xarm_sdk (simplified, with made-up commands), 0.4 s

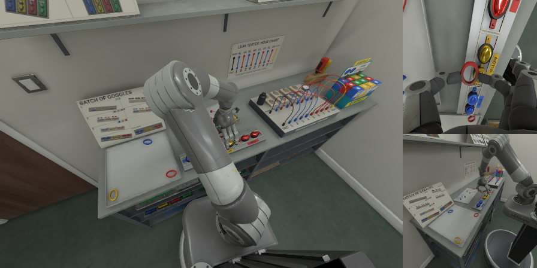R 506 -110 920, -7 -2 -100, -96 -28 7, 33, tips 0 -30 158, 30 95 176, 0 27 160, -30 94 176. Base. Camera 14 138 1592, 61 -15 -78, -24 -97 0
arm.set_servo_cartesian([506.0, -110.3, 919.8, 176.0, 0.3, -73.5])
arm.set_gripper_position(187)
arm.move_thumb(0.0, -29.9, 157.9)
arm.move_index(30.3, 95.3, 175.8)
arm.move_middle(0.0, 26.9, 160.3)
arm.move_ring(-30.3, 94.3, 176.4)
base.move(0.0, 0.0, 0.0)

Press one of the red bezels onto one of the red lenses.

arm.set_servo_cartesian([494.0, -206.3, 915.8, 176.2, 0.0, -76.3])
arm.set_gripper_position(104)
arm.move_thumb(0.0, -25.2, 156.3)
arm.move_index(30.3, 95.0, 175.9)
arm.move_middle(0.0, 18.8, 157.2)
arm.move_ring(-30.3, 94.2, 176.5)
